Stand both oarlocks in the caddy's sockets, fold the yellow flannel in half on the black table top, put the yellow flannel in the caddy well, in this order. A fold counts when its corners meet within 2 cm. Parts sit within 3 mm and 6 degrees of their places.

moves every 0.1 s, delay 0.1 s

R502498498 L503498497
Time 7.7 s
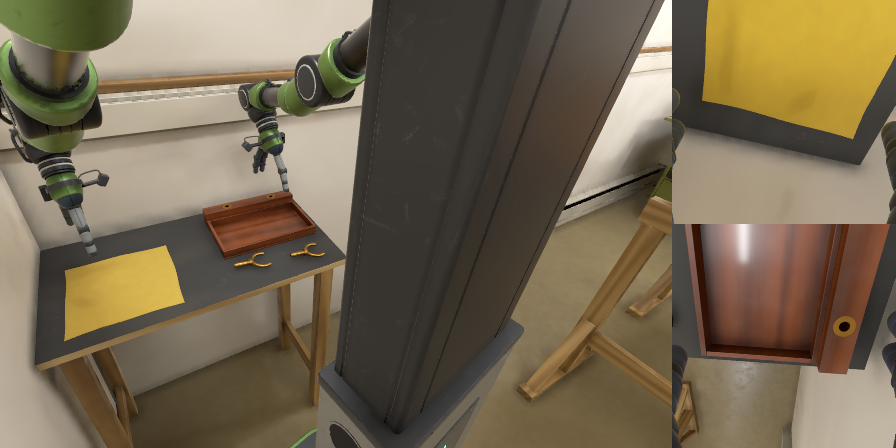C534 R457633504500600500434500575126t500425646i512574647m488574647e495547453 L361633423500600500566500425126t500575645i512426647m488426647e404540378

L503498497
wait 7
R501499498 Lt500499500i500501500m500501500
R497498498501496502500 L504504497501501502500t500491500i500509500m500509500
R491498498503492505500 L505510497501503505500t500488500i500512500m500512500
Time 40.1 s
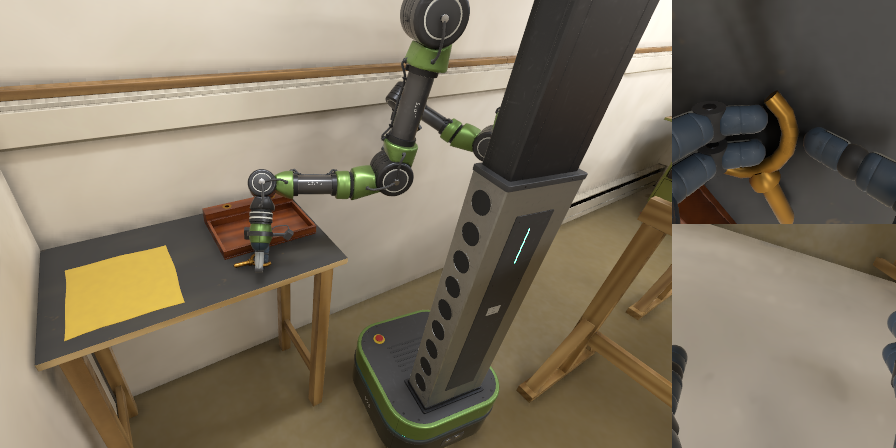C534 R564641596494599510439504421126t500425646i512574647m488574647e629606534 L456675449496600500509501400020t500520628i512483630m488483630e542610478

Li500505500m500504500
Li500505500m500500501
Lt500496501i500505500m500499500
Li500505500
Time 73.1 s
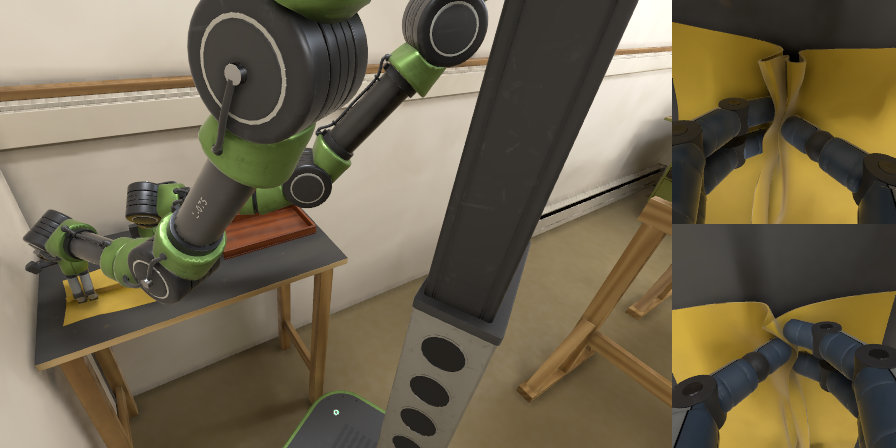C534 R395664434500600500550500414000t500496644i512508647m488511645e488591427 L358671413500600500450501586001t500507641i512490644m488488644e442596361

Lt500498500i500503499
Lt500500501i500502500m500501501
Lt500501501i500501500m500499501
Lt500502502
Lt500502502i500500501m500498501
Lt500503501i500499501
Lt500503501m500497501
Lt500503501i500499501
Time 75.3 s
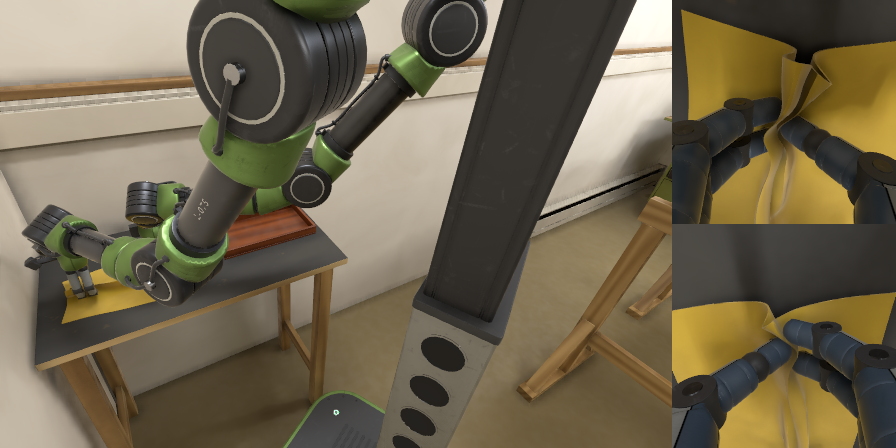C534 R394664434500600500550500414000t500496644i512508647m488511645e488591427 L358668414500600500450500586000t500506643i512492645m488490645e444596361

L503489501
L502493501m500502500
Li500504499
hold
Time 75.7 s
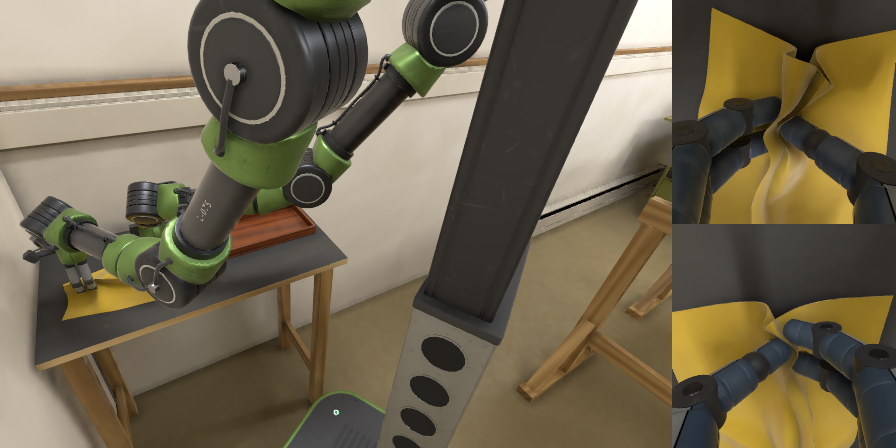C534 R395664434500600500550500414000t500496644i512508647m488511645e488591427 L359664414500600500450500586000t500506643i512491645m488490645e445597360

hold
R506487496501500501500 L506486497501500501500
R511474492503500502500 L510473493502500502500t500496499m500503499
R517460488504501503500 L516459488504501503500
R521453485505501503500 L521453484505501503500i500504499
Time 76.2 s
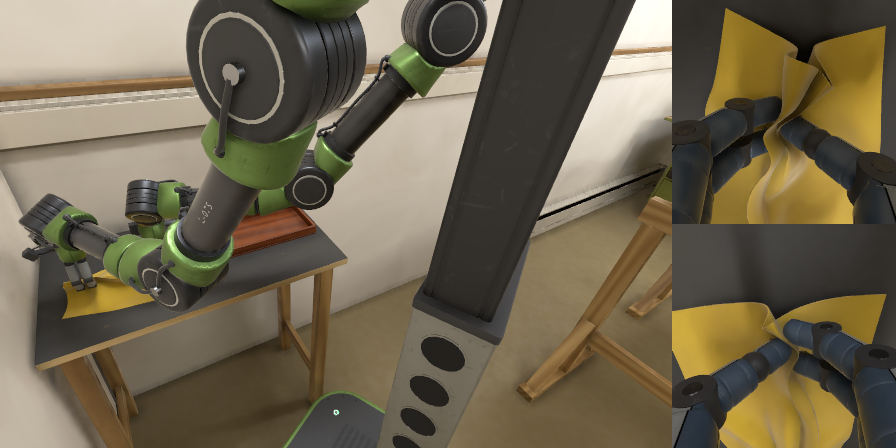C534 R395660433499600501550501414000t500496644i512508647m488511645e490593427 L360661413499600501450499586000t500506644i512492645m488491645e447599359

R526452482505501503500 L526452481505501503500
R530456478505500502500 L530456478504500502500t500496498
R536466474504500502500 L536466473503500501500i500505498m500503499
R541477470 L541476468502499501500
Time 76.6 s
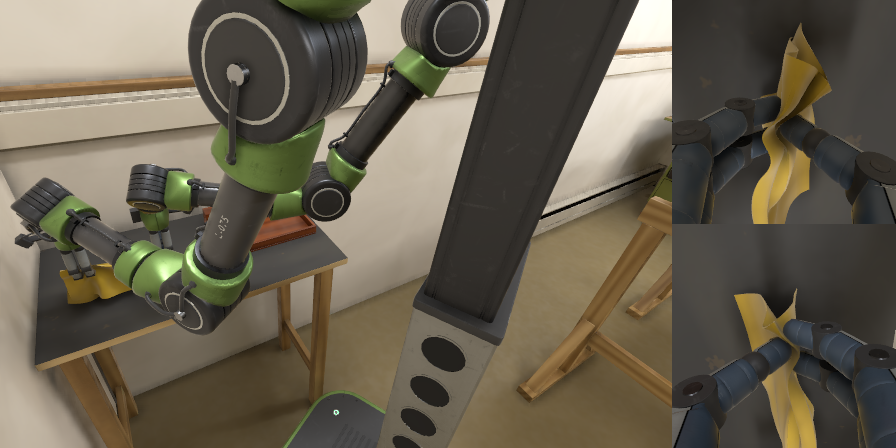C534 R403645427495600507549508413000t500496644i512508647m488511645e499598424 L367645407496600506451492587000t500506644i512492646m488491645e456604353

R545488467501499500500 L546487465
R547495465 L548494464
R548499465 L549500464500499499500
R545503468499499499500 L546504467499499499500
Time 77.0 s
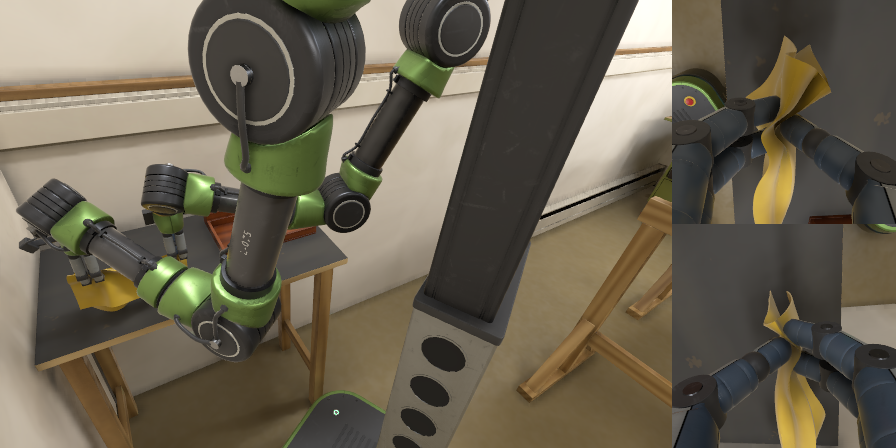C534 R416639416494599509550511414000t500496644i512508647m488511645e509602422 L380639395494599509450490586000t500506644i512492646m488491645e470608345

R532514484496499497500 L533515482496499497500
R516526502493499495500 L517525501493499495500
R499533521490499493500 L500532520490499493500
R487534532489500492500 L487533532488500492500
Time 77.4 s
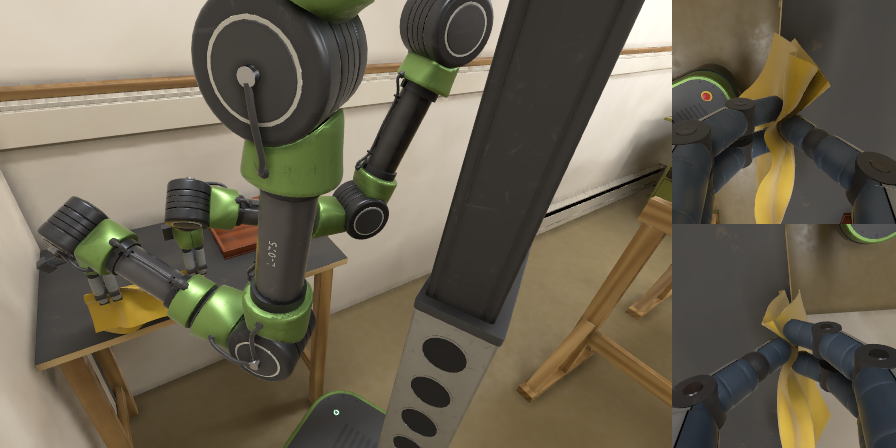C534 R427643408496600506551507414000t500496644i512508647m488511645e517605422 L392643387497600505449494586000t500506644i512492646m488491645e481610341

R480530538488500492500 L480530538488500492500
R477526540488500493500 L477526540488500493500
R476523540489500494500 L476523540489500493500
R477522539490500494500 L477521539490500494500
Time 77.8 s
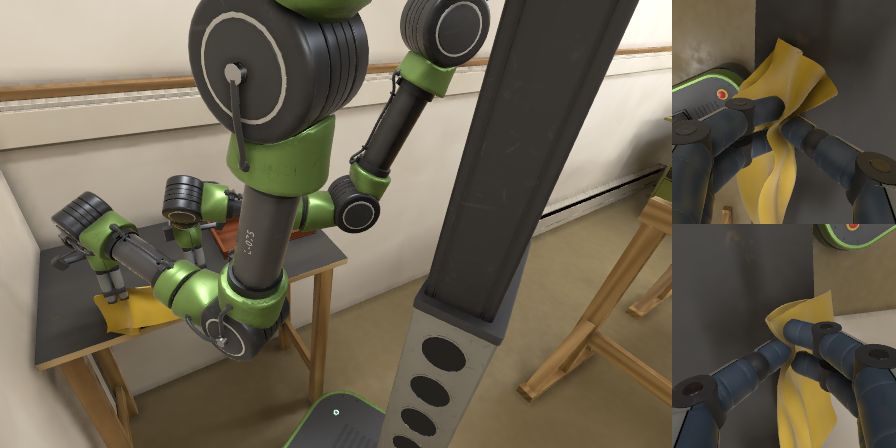C534 R422654420505600492551491415000t500496644i512508647m488511645e513604426 L387654398506599491449510585000t500506644i512492646m488491645e469608348

R477521537491500495500 L477521538492500495500
R478521536493500496500 L478521537493500496500
R478521536494500496500 L478521536494500496500
R479521535495500497500 L478520534495500497500
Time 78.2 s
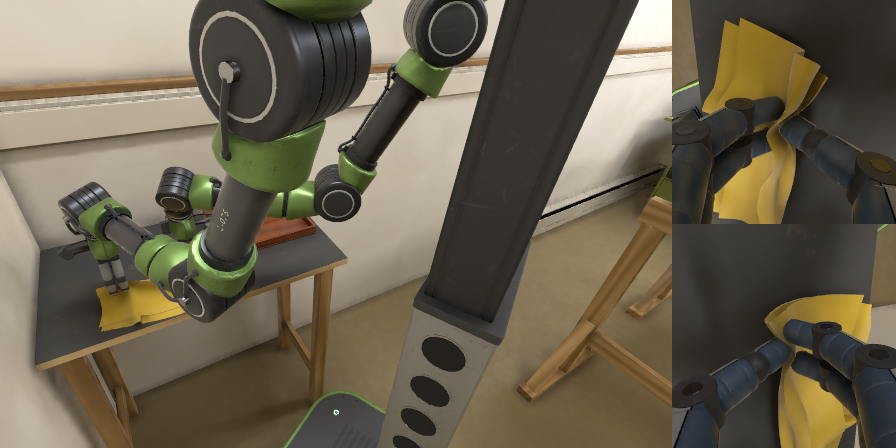C534 R415661432512597481550478417000t500496644i512508647m488511645e504601431 L380662411512597480450523583000t500506644i512492646m488491645e454601360

R481519532495500497500 L480519531495500497500
R484517527496500498500 L484516527496500498500
R489511518497500499500 L490510518
hold
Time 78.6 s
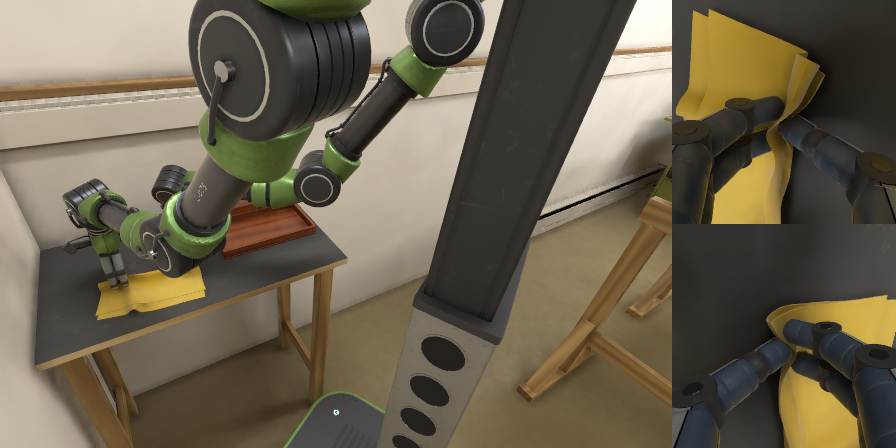C534 R408668443516596475549470418000t500496644i512508647m488511645e494595437 L373669422516595474451531581000t500506644i512492646m488491645e441591373

hold
hold
hold
hold
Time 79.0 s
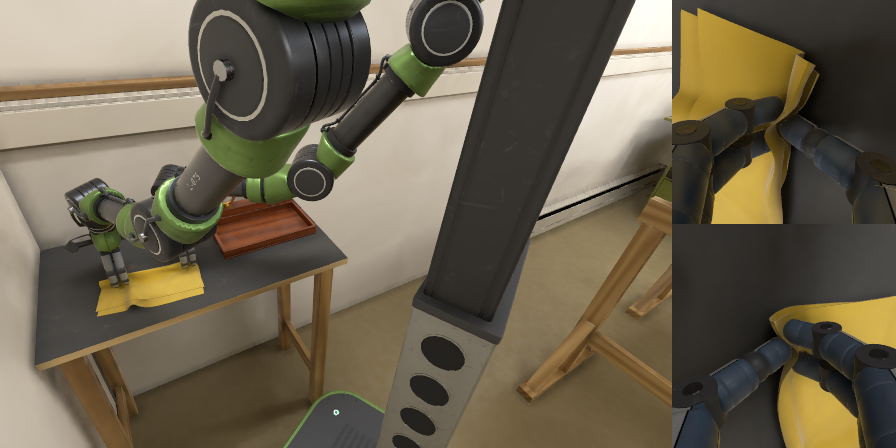C534 R407670446516595474549469419000t500496644i512508647m488511645e491593438 L372670424516595473451532581000t500506644i512492646m488491645e438587375

hold
hold
Ri500494497
Rt500497500i500500499m500503500 Lt500503500i500498500m500497500
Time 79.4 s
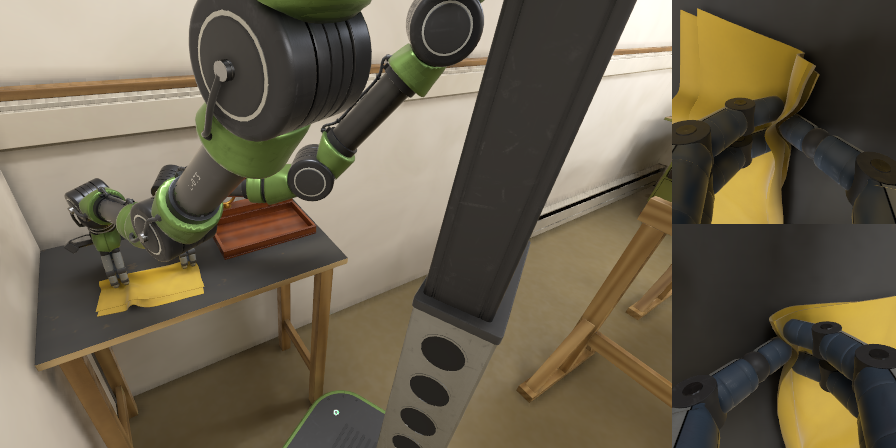C534 R407670446516595474549469419000t500496644i512508647m488511645e491593438 L372670424516595473451532581000t500506644i512492646m488491645e438587375

Rt500485501i500510500m500509501 Lt500513502i500489501m500490501
Rt500479501i500515500m500512501 Lt500518502i500485501m500486501
Rt500481501i500515500m500510501 Lt500516502i500486501
Ri500509500 Lt500512501m500492501
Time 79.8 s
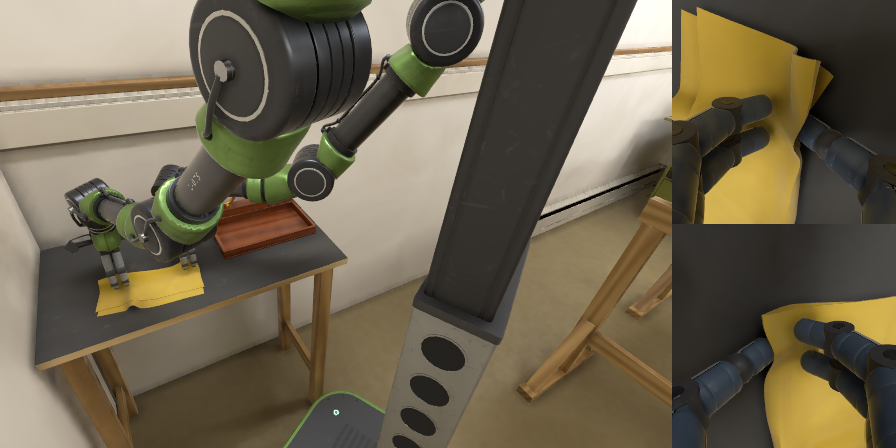C534 R407670445516595474549469419018t500483644i512518646m488520646e491593438 L372670424516595473451531581018t500516645i512482647m488481646e438588375

Rt500491501 Lt500510501
Rt500492502 Lt500509501i500499500
R501497501t500492502 L501497500t500509501
R501488501t500492502 L501488500t500510502
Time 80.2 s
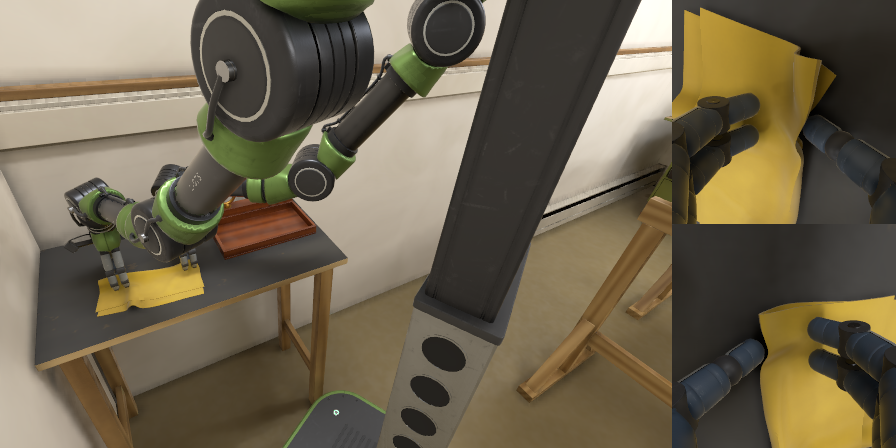C534 R407669445516595474549469419028t500478644i512524646m488523646e491593438 L372670424516595473451531581028t500521644i512476647m488476647e438587375

R502477500502500501500t500492502 L500477498502500501500
R503465498506500504500t500497501 L496466493506500504500t500502501
R506460495512500508500t500503500 L494460487511500508500t500497500
R508459492516500510500 L492459482515500511500t500495500
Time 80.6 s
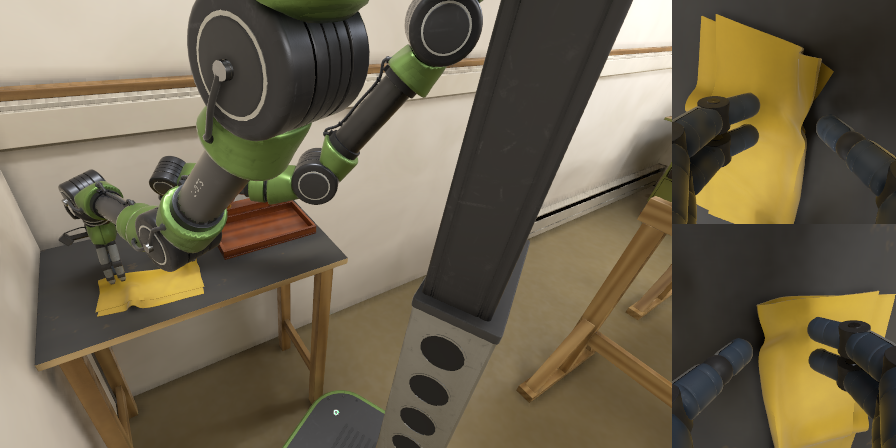C534 R407662446514596477550474417036t500470646i512524646m488524646e494595437 L370662424514596477450527582037t500530646i512476647m488476647e441590373

R509463492517500511500t500504499 L491462480517500511500
R507470493515500510500 L491469482515500510500
R505478496511500508500 L492477487512500508500
R503488498507500504500 L495487493
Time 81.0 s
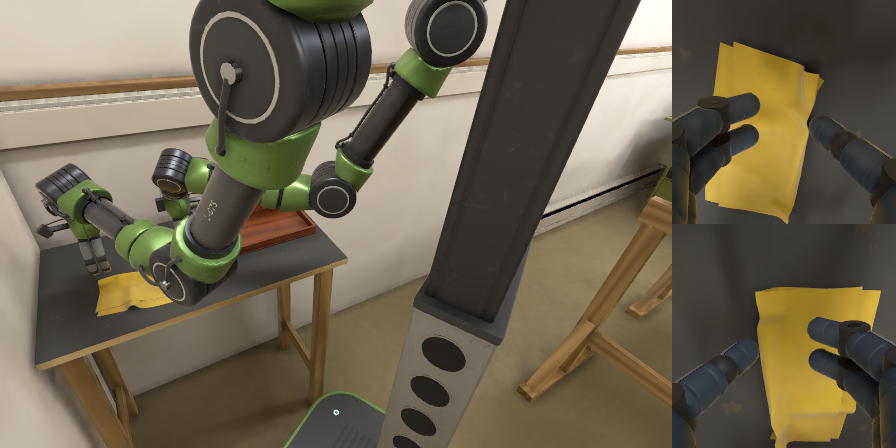C534 R409650443502600496552495414032t500475645i512524646m488524646e502600433 L367650418503600495448506585032t500526646i512476647m488476647e448598363

hold
R502498500501500500500
hold
hold
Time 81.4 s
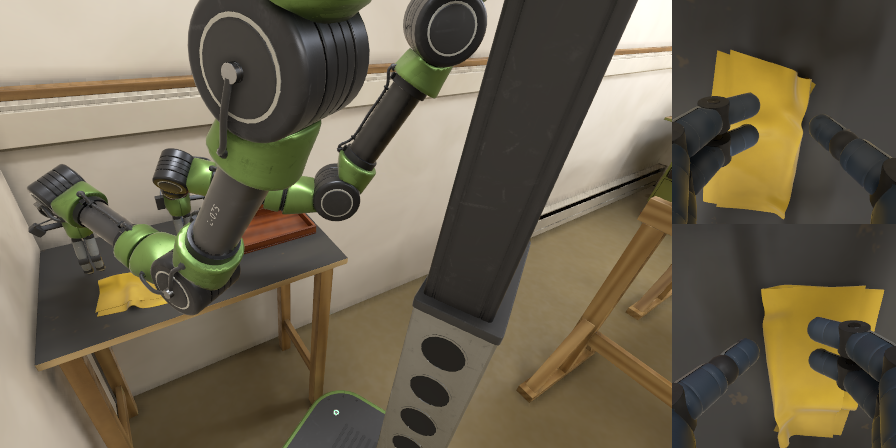C534 R409648443500600500552500414032t500475645i512524646m488524646e505601431 L366648417500600499448501586032t500525646i512476647m488476647e450600360

hold
hold
R503510493 L505510497
R506522484 L508521494
R510535474 L513535490
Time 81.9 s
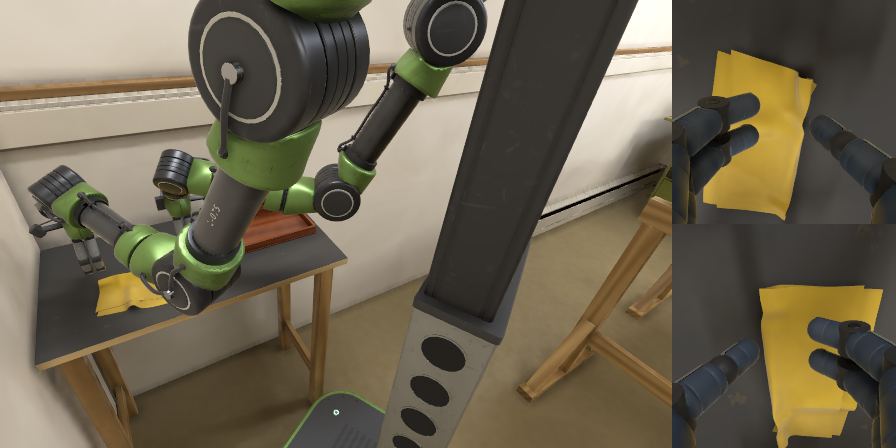C534 R409650442500600500552500414032t500475645i512524646m488524646e505601431 L366650417500600499448501586032t500525646i512476647m488476647e450600360

R511541470 L514540489
R510539473 L514540490
R508534481 L510534493
R505526490 L506526497
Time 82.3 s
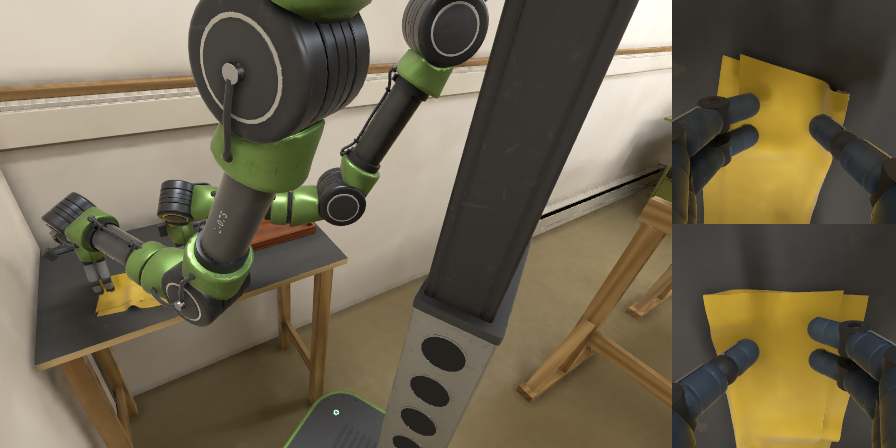C534 R412663433500600500552500414032t500475645i512524646m488524646e507602428 L370663413500600499448501586032t500525646i512476647m488476647e455602357

R503520496 L503520499
R502514498 L502514499
R503510497 L502509498
R504505495 L503504496
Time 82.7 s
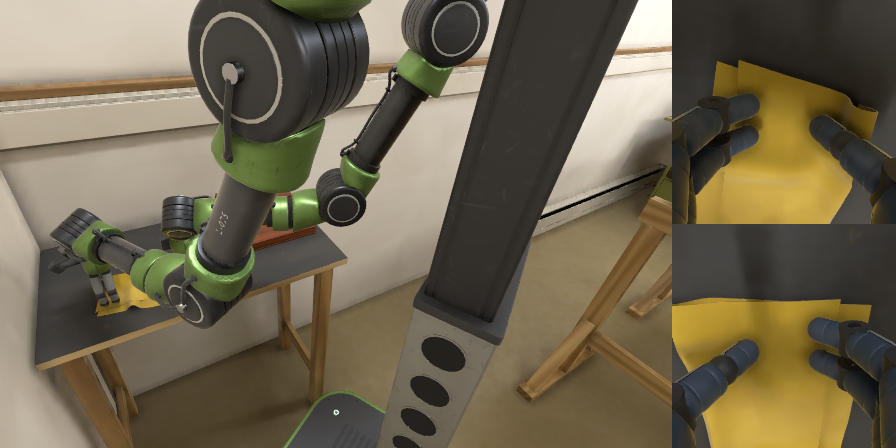C534 R413670431500600500552500414032t500475645i512524646m488524646e507602428 L371670412500600499448501586032t500525646i512476647m488476647e455603356

R505502493 L504501495
R506500492 L505501494t500500499
R506500492 L506501493
R506500492m500501501 L506501493t500499499
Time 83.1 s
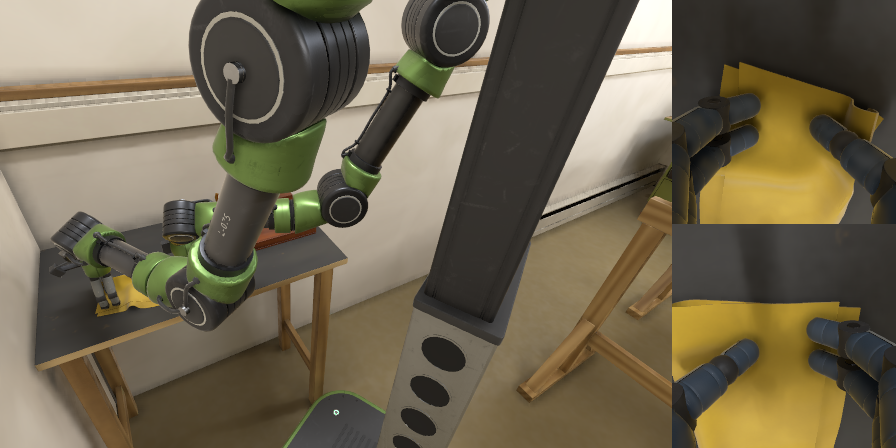C534 R414670429500600500552500414031t500475645i512523646m488523646e507602427 L372670411500600499448500586032t500526646i512477647m488476647e456603356

R506500492i500502501 L505500493i500499500
R506498492 L505498494i500498500m500499500
R505495493m500502501 L504495495
R503488496i500502501m500503501 L503488497i500497500m500498500
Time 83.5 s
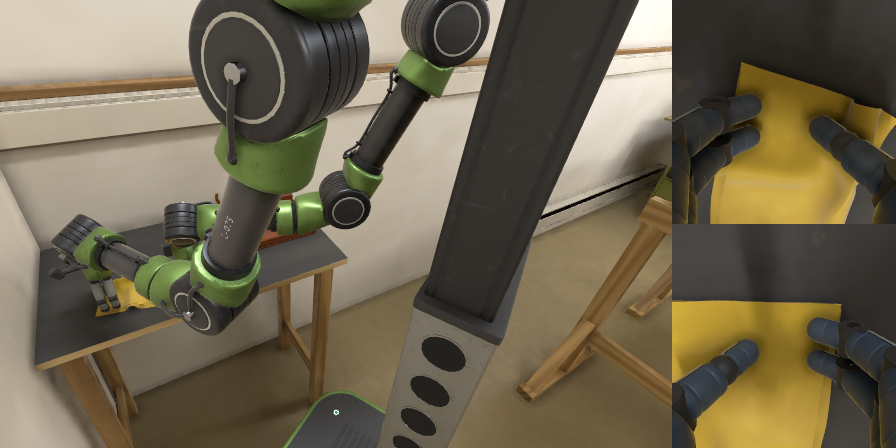C534 R415670426500600500552500414031t500475645i512523646m488523647e509603426 L373670409500600499448501586031t500525645i512477646m488477646e458604354

R501480501 L501480500i500499500m500499500
R496471511i500500499m500500499 L496471505
R492465523i500499499 L491464511i500501500
R487461534 L486460517
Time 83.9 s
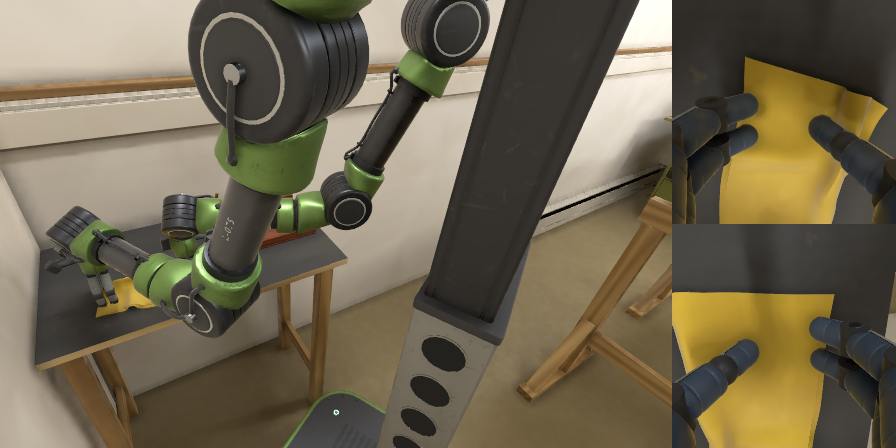C534 R415664427500600500552500414033t500475645i512524647m488524647e510603426 L373664409500600499448501586032t500525645i512475646m488476647e459604354

R484460540 L483459521
R485465539 L484465519
R489472532 L487472516
R494483520 L493483509
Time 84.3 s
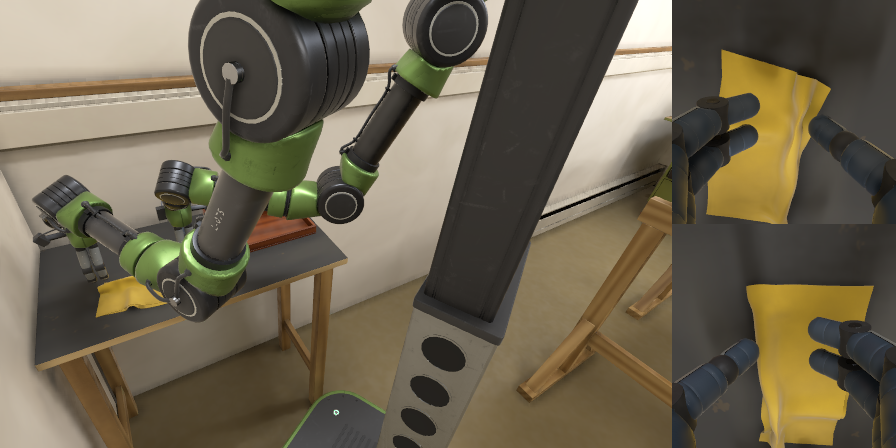C534 R410651440500600500552500414032t500475645i512524646m488524646e506602430 L367652415500600499448501586032t500525645i512476646m488476647e453601358

L498490504
L500496501
R501498500
hold
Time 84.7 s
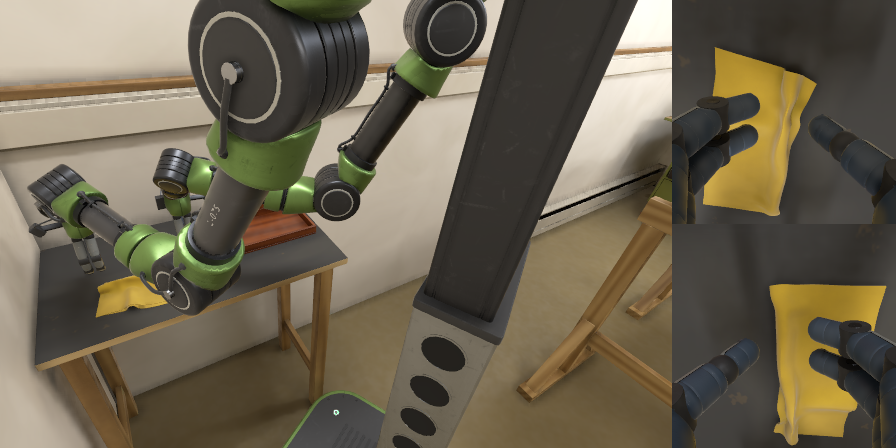C534 R409648443500600500552500414032t500475645i512524646m488524646e505601431 L366648417500600499448501586032t500525645i512476646m488476647e450600360

hold
R500512500498502499500t500496500i500504500m500504500 L503511504498502499500t500504500i500496500m500496500
R499524500496504498500 L505523507497504498500
R498539500494505497500 L507538512494506497500m500497500
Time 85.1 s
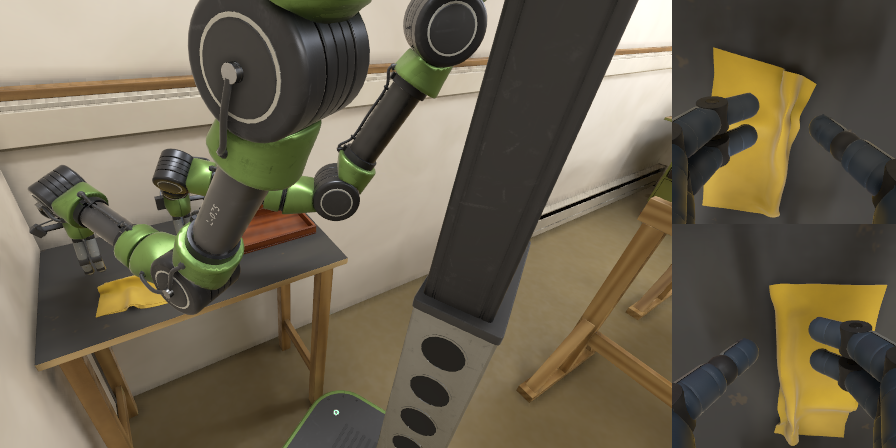C534 R409650443501600499551499414035t500473645i512525646m488525646e504601431 L366650418501600498449502586035t500526645i512475646m488474647e450600360

R497545500494506496500 L508546513493506496500
R498543500495505497500 L507543512494505497500
R499536500496504498500 L506536508496503498500
R500527500 L504526504
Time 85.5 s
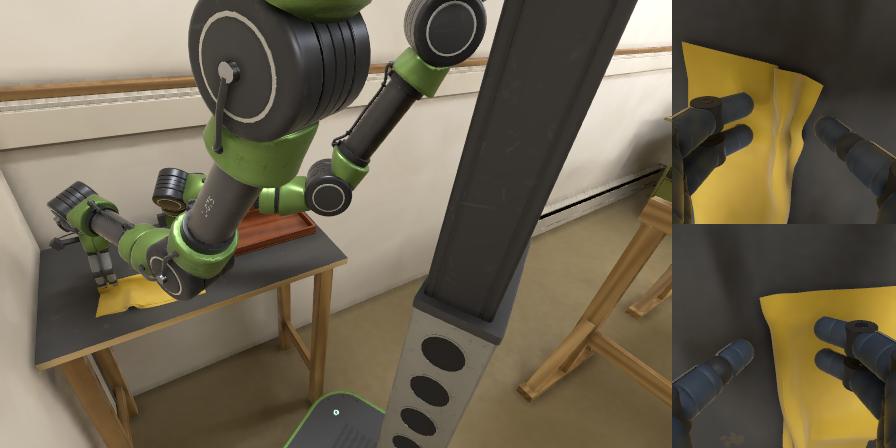C534 R408664443505600492545491411040t500471645i512528646m488528646e500599432 L368665421505599491455510589039t500529645i512472646m488472647e447597364

R501520500 L503520501500501500500
R502512500 L502511500
hold
L501503499t500501501
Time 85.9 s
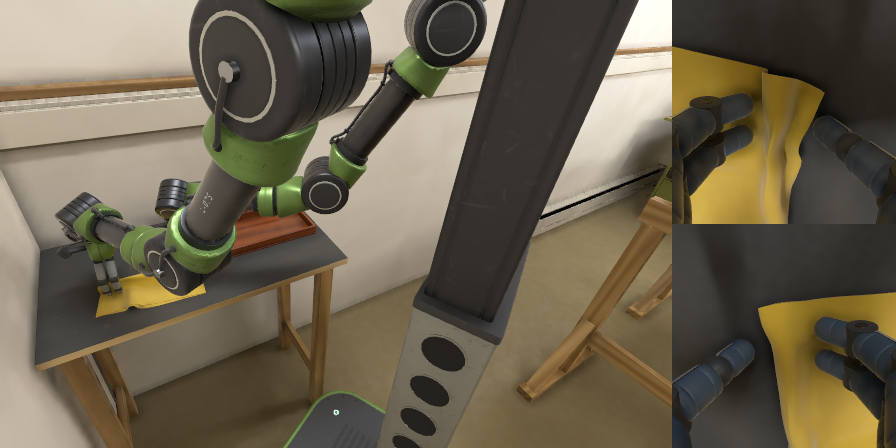C534 R408670443504600491544490411039t500472645i512528646m488528646e498598433 L369670422504599490456511589039t500528645i512472646m488472647e446596366

hold
Rt500499501 Lt500502501
hold
R502502498t500507501i500492500m500492500 L502502497t500494501i500508500m500508500
R503502496t500511500i500489500m500489500 L503502496t500490501i500511500m500512500
R504502494t500511500i500489500m500489500 L504501494t500489500i500511500m500512500
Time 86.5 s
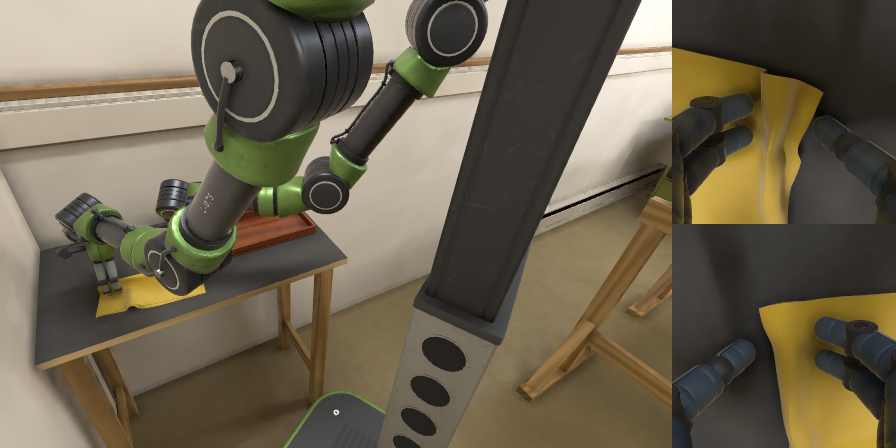C534 R408670443504600492544491411037t500472645i512527646m488527646e498598433 L369670422504600491456510589037t500527645i512473646m488473647e446596366

R506502492t500503499i500499500m500499500 L506502492t500496499i500501500m500502500
R506501492t500507498i500496499m500496499 L506502491t500491497i500506498m500506498
R507501492t500512495i500492497m500492497 L506501491t500486495i500510497m500510497
R506501492t500517494i500488496m500488496 L506500492t500484494i500512496m500512496
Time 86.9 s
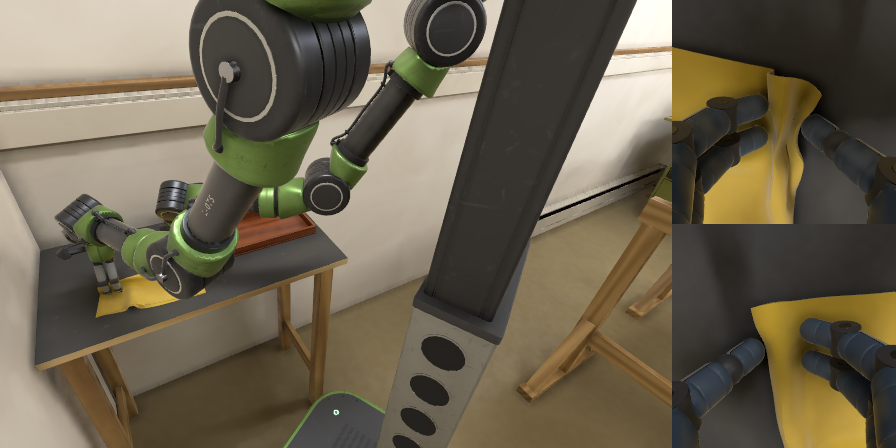C534 R408670442504600491544491411023t500479645i512519646m488519646e499598432 L369670421504600491456510589021t500520645i512481646m488483646e447597364

R505499493t500512496m500491497 L505498493t500489496
Ri500494498m500494498 L504498495t500494498i500506498m500506498
R503499497t500504500i500496500m500496500 Lt500497500i500504500m500504499
R502499499t500502500 Lt500498500i500503500m500503499
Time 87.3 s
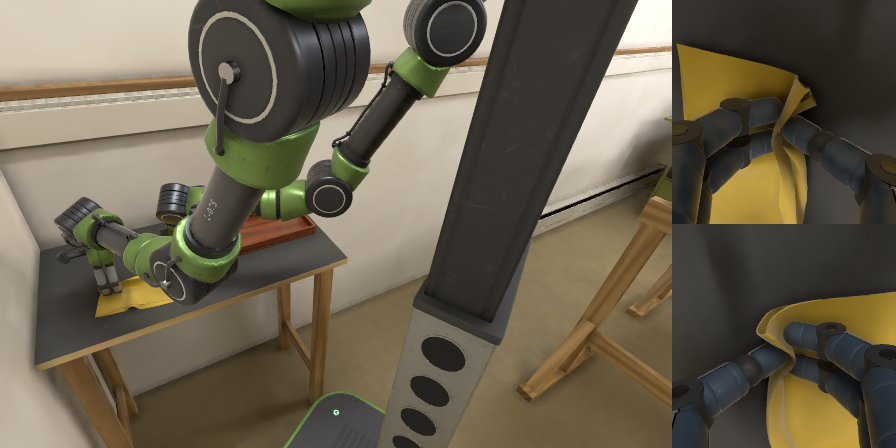C534 R409671439504599491544490411000t500494640i512508643m488509643e500599431 L371671418505599490456511589000t500508641i512491643m488491644e449598363

Rt500502500 Lt500498500i500502500m500502500
Rt500501501i500499500m500498500 Lt500500501i500501500m500501500
Rt500499502i500501501m500500501 Lt500502502i500499501m500500501
Rt500498502 Lt500501501
Rt500500501i500499501m500498500 Lt500498500i500502500m500502500
R501499500t500502500i500498500m500497499 Lt500497499i500503499m500503499
Lt500497499m500503499
Rt500503499i500497499m500497499 Lt500497499i500503499m500503499
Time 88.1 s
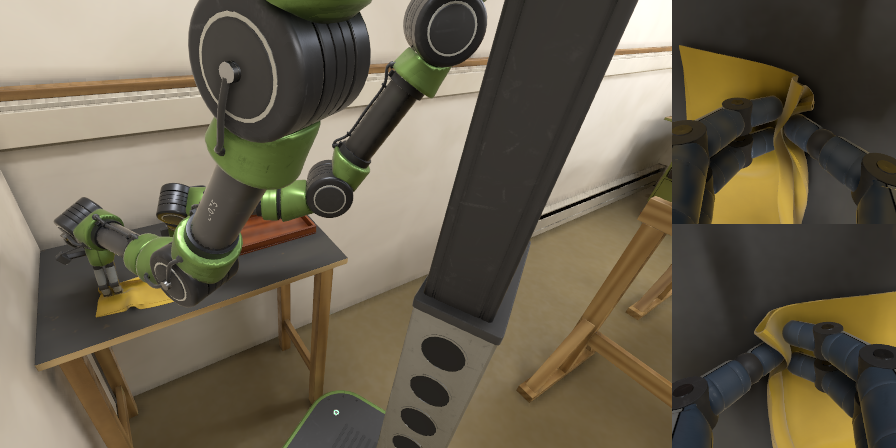C534 R410670439505599491544490411000t500493643i512507645m488508645e501599431 L371671418505599490456511589000t500509643i512491645m488491645e449598363

R501499500
R501498500 L501498500
R500492499 L502492500
R499486499m500497499 L503485501
R498481498 L504480502
R498481498 L504480502
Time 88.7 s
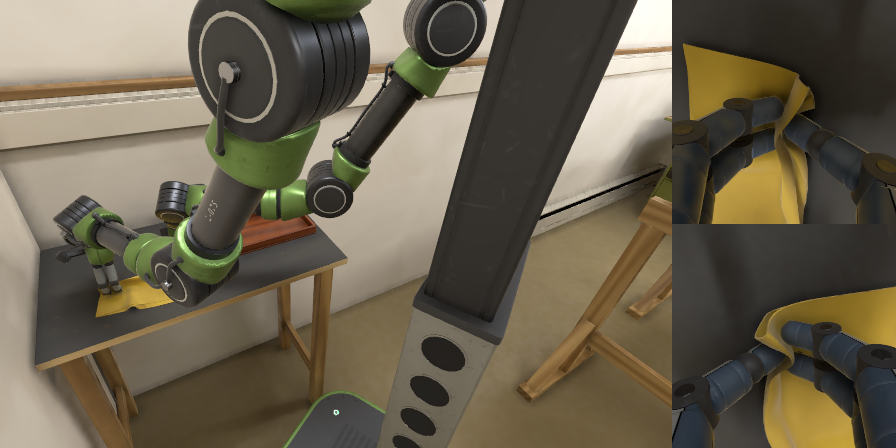C534 R409668439504599491544490411000t500493643i512507645m488507645e501599431 L371669418505599490456511589000t500509643i512491645m488491645e449599362

R499486499 L504486501
R500492499
L502497500
Lm500503499
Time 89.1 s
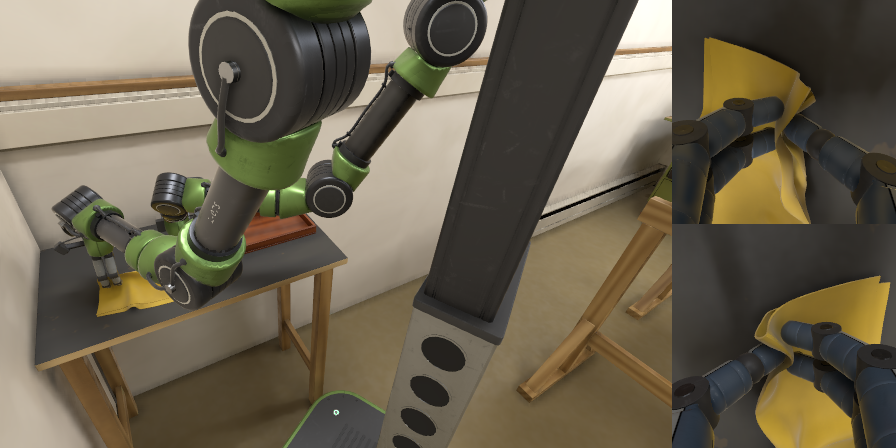C534 R409664438504599491544490411000t500493643i512507645m488507645e500599431 L372664418505599490456511589000t500509643i512491645m488492645e451599362

Lt500497499m500503499
hold
R505493502502500501500 L504493502502500501500
R511482504506499503500 L510482504506499503500i500503499
R518469507510499506500 L518469507510499506500
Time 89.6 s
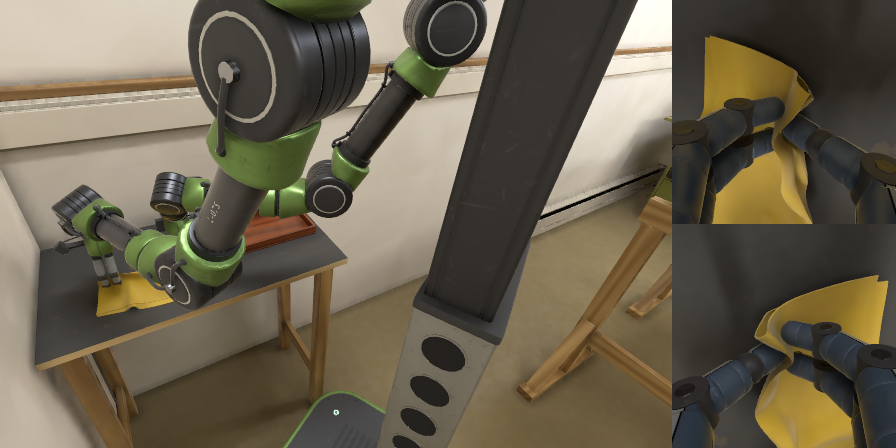C534 R409663438504600491544490411000t500493643i512507645m488507645e501599431 L372663418505599491456510589000t500508643i512492645m488492645e451600362

R524459509514498508500 L524458508514498508500
R530456512515498509500 L531455511515499509500
R536458515516498509500 L537457514515500509500
R543465519513498508500 L543465519513502508500
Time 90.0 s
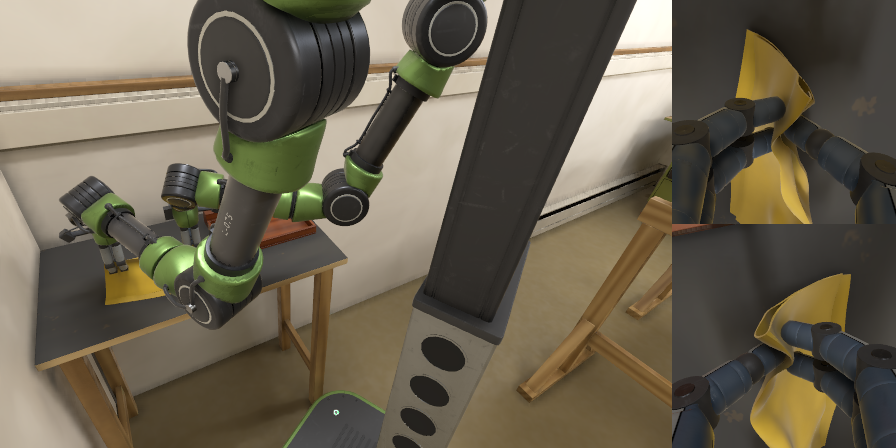C534 R415652441497600505546506411000t500493643i512507645m488507645e511604430 L378652421497600505454495589000t500508643i512492645m488492645e461605356

R549474523511498506500 L549474522510504507500
R553484525508498504500 L554483525507507506500
R556492527 L557491526504508505500m500503499
R558497528504499501500 L558496526502509504500
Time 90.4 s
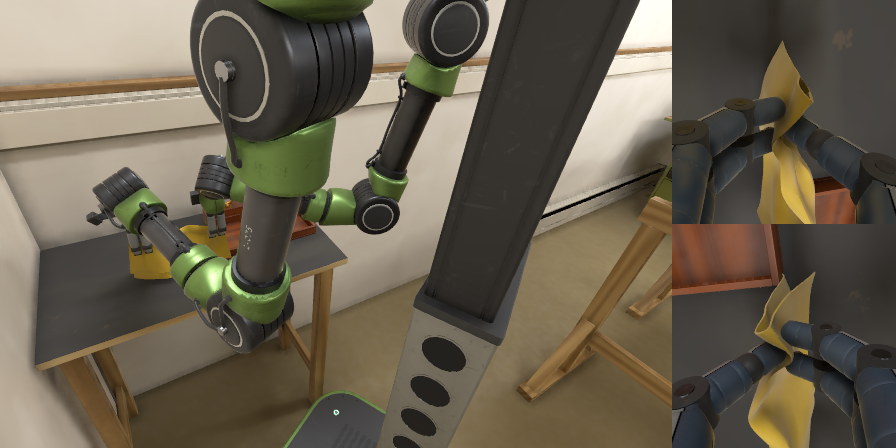C534 R430642447489598518547521414000t500493643i512507645m488507645e529609431 L393642427489598518459479589000t500508643i512492645m488492645e474609350

R559499528503499501500 L559499526501509503500
R558499528503499501500 L559500526501510503500
R558500528503499501500 L559500526501510503500
R558500528503499501500 L559500526501510504500
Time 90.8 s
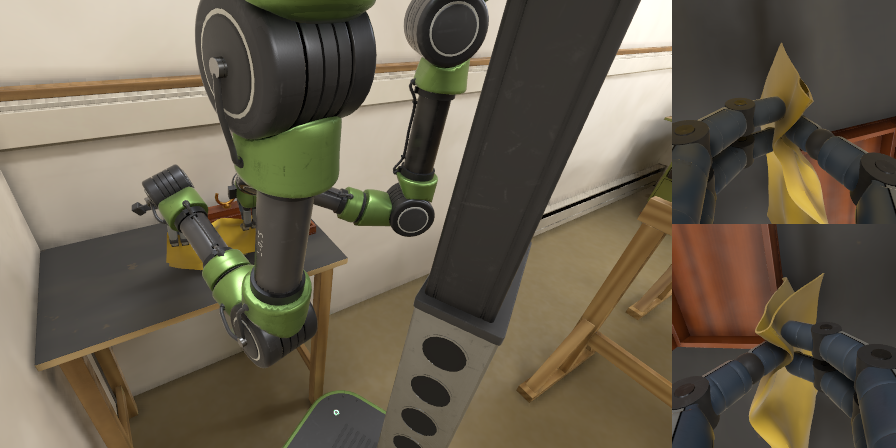C534 R449641456487597522548525416000t500493643i512507645m488507645e549610433 L413641435487597521469476592000t500508643i512492645m488492645e482610345

R558500528503499501500 L559499526501510504500
R558500527502499502500 L559499526501510503500
R557500527502499502500 L558500526501510503500
R550504528 L551505528500509502500
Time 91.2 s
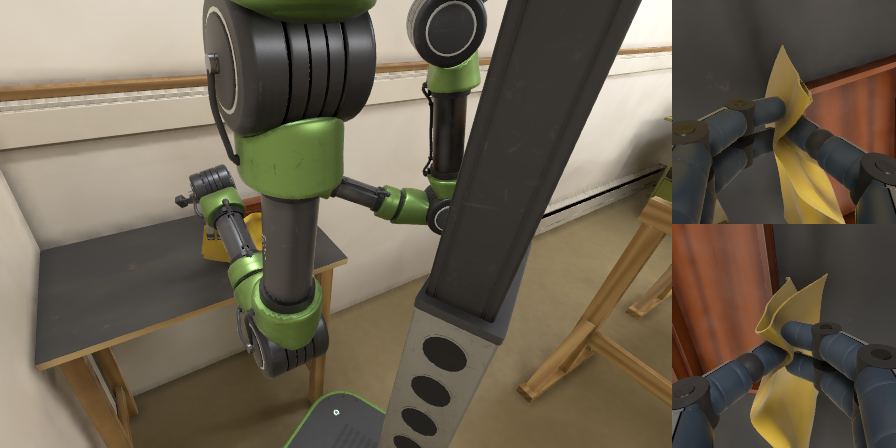C534 R469641465486596524549528417000t500493643i512507645m488507645e570607431 L433641443485596523481474595000t500508643i512492645m488492645e486610341

R538512531501499500500 L538513531499507501500
R519521533499500498500 L520522532498505499500
R501529533497500497500 L501528533496503498500
R487530533495500496500 L487530532495502496500
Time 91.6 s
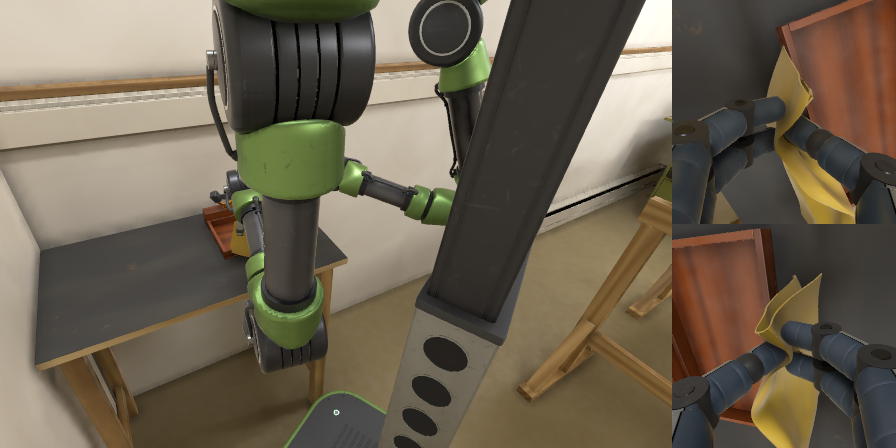C534 R483644474485596524549529418000t500493643i512507645m488507645e583602422 L447644453485596523490475596000t500508643i512492645m488492645e486610343

R479528534494500496500 L480528533494501496500
R477525535494500496500 L477524534494500495500
R477522535494500496500 L477521535494500495500
R478520534494500496500 L477519534494500496500
